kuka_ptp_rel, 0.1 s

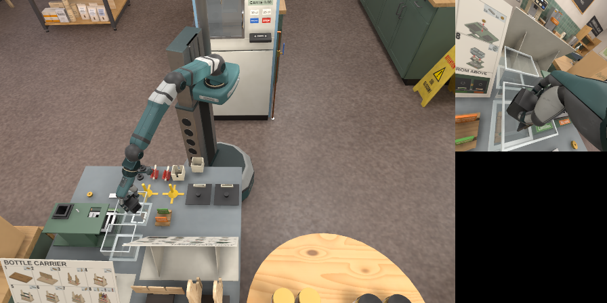R joints 99 66 52 22 12, -47 -777 921, 11 -9 -99, -33 -94 5, 26, tips 15 21 124, 16 78 125, 6 45 63. Torso joints 664. Base. Camera 644 -1256 2067, -26 59 -76, 94 34 -5

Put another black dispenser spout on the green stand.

PTP_REL {A1 -0.01, A2 -1.18, A3 0.11, A4 1.06, A5 0.01}
GRIP(10.4)
